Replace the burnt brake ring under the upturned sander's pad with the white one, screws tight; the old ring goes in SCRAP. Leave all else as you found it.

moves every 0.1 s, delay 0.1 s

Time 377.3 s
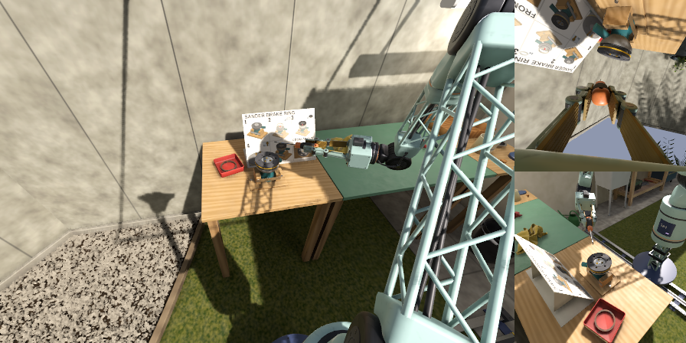C542 R560632439409510541461514409031e617513370

R523542495492530504500
R523544495492530502500
R522545495492530500500
R522546496492529498500
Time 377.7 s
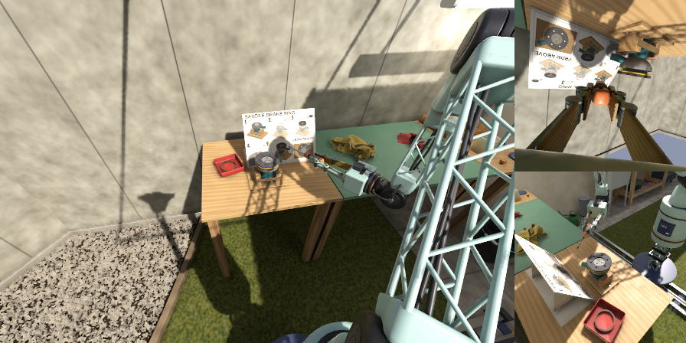C542 R570650437435509576424501435031e625524373

R521546497491528497500
R519546497491527496500
R515543497493522496500
R510539498496516496500
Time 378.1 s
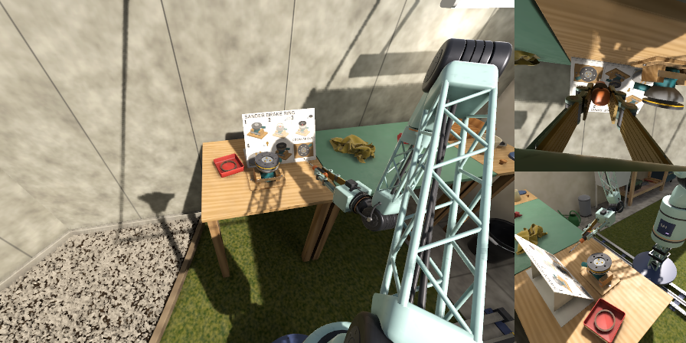C542 R579669434470521593405498470031e620538384

R504532500498509498500
R500525502
R499518502
R498516501
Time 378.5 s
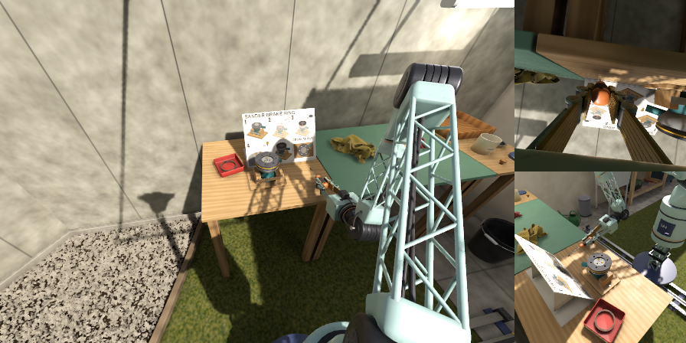C542 R582683434485525596401500484031e614553393

R498512501
R499507501
R500504501
R500502501498499500523
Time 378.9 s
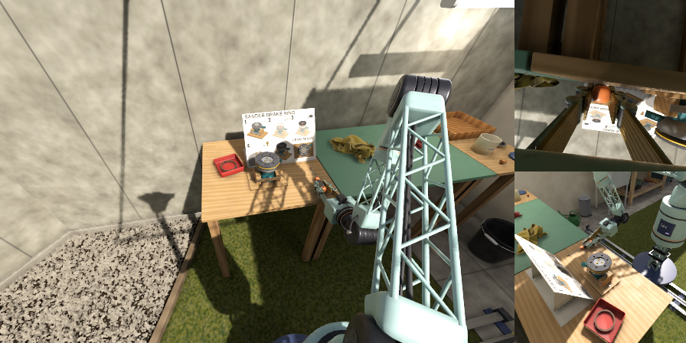C542 R582688434485524596401500485031e615560395

hold
hold
hold
hold
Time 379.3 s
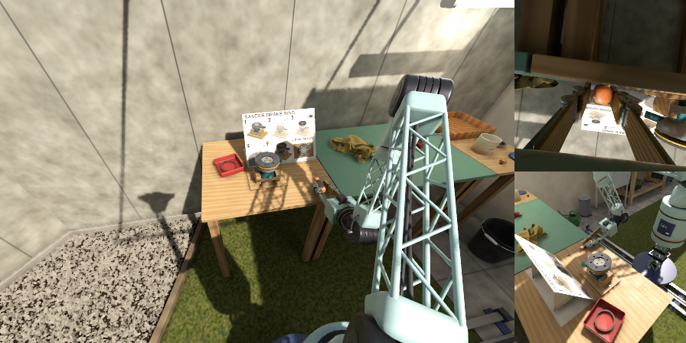C542 R582689434484525596401500484050e615559395

hold
hold
hold
R501494500
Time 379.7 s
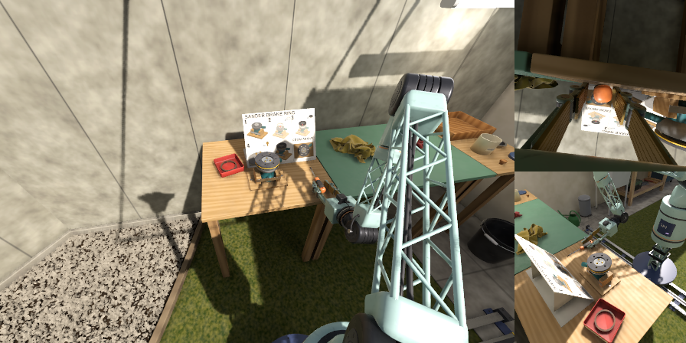C542 R582689434484526595401500484054e615558395

R500487500
R497476499500498500500
R491469498500495501500
R482466494501489504500
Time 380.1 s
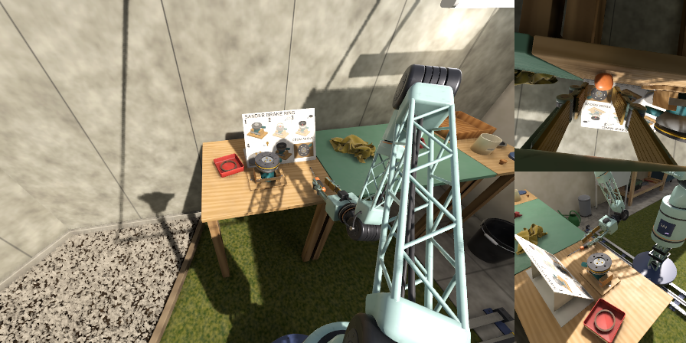C542 R581682433483526595402500482054e614552393

R471468491502483506500
R464471488503477507500
R459471486503473507500
R458473484502471506500
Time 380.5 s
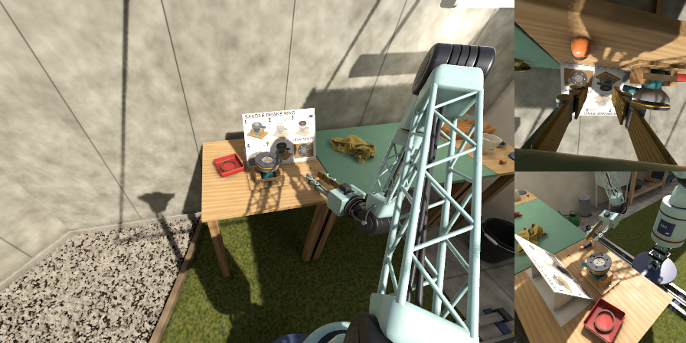C542 R569669430459521589409493460054e618539386

R457474483501470505500
R457474483501469504500
R456475484501468503540
R455475483500468502540
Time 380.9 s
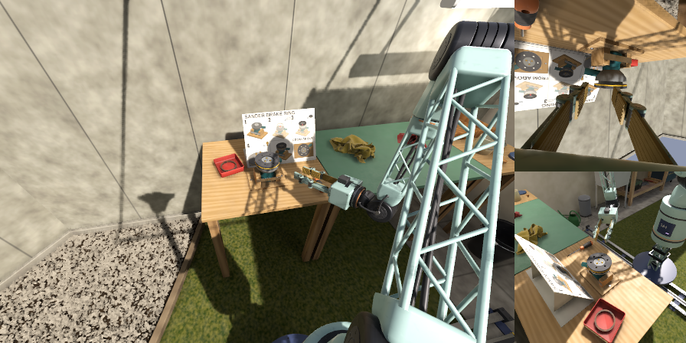C542 R550657423427517567431489428054e619528379

R456477483500469500540
R456477482500469499540
R455478483501469498540
R455479483501470496540
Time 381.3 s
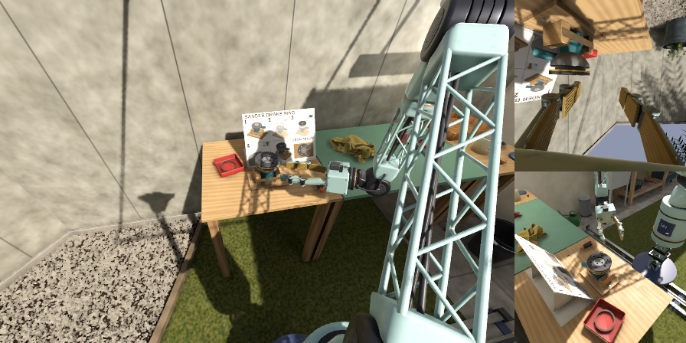C542 R532648416406517530468489406094e608517378

R455480483502471495540
R455482483503471494540
R455483484503472494540
R456484484504473493532
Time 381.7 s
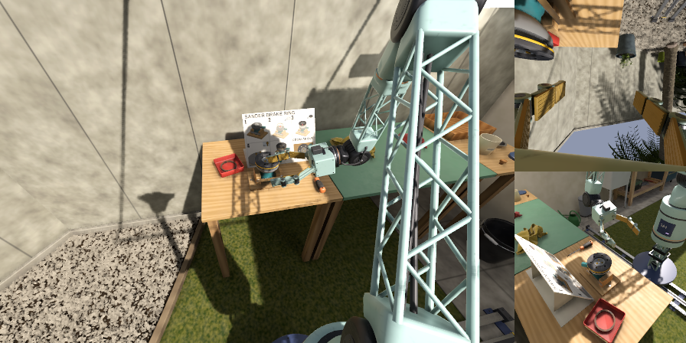C542 R513640409404525490508493401151e587507379

R458485484505476493500
R468490488504482494500
R480493492502489497500
R492497497501495499500
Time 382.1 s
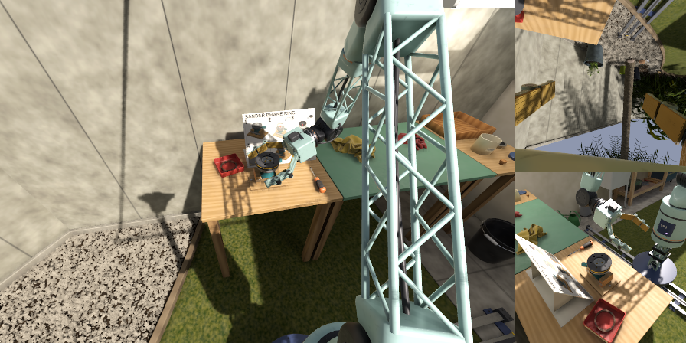C542 R497634403415536463539496408176e565500379

hold
hold
hold
hold
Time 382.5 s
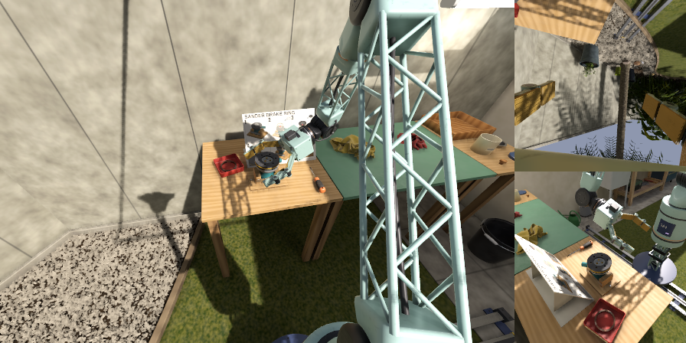C542 R496634403416537461541497409176e561499378

hold
hold
hold
hold
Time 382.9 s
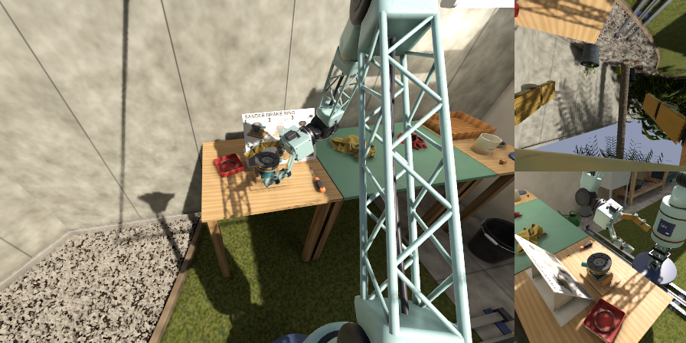C542 R496634403416537461541497409176e562499378

hold
hold
hold
hold
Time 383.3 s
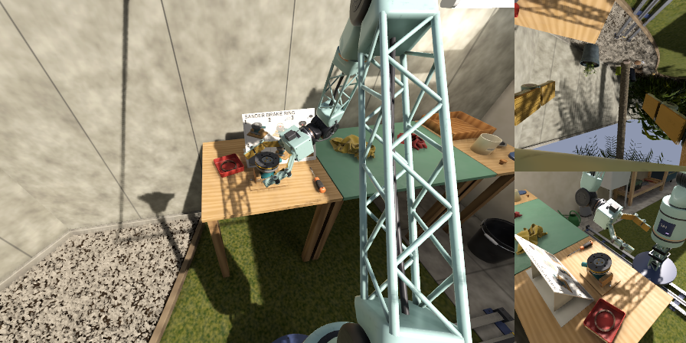C542 R496634403416537461541497409176e562499378

done
